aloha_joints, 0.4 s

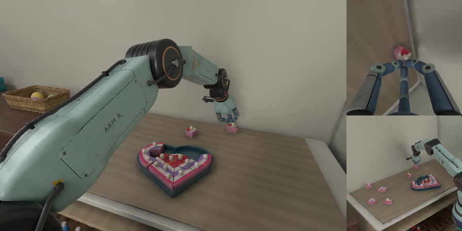R joints 85 60 51 0 34 40, 4 -820 82, -11 -57 -81, -50 -68 54, 6, tips 0 -11 146, 9 5 147, -9 5 147. Torso joints 163. Base. Camera -280 -14 452, 55 -73 -40, -79 -61 2
[1.487, 1.041, 0.892, 0.004, 0.600, 0.700, 0.04, 0.000, -0.011, 0.146, 0.009, 0.005, 0.147, -0.009, 0.005, 0.147, 0.163, 0.000, 0.000, 0.000]

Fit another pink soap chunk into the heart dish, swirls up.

[1.495, 1.199, 0.639, 0.004, 0.582, 1.115, 0.04, 0.000, -0.011, 0.147, 0.010, 0.005, 0.147, -0.009, 0.005, 0.147, 0.163, 0.000, 0.000, 0.000]
